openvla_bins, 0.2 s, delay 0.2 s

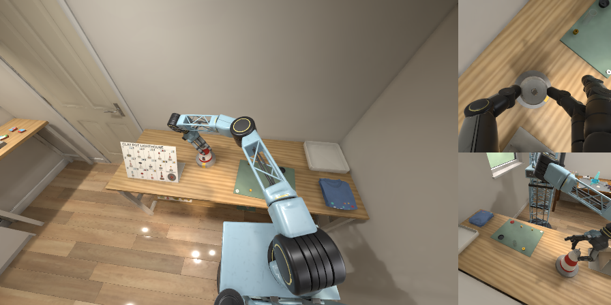R -208 -78 1159, 42 39 82, 45 69 -57, 49, tips 0 -38 176, 30 98 175, 0 34 178, -30 95 177. Camera 1091, 0 -63 -78

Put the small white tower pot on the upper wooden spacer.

128 122 122 128 128 128 104 128 123 128 128 135 124 128 134 128 128 136 124
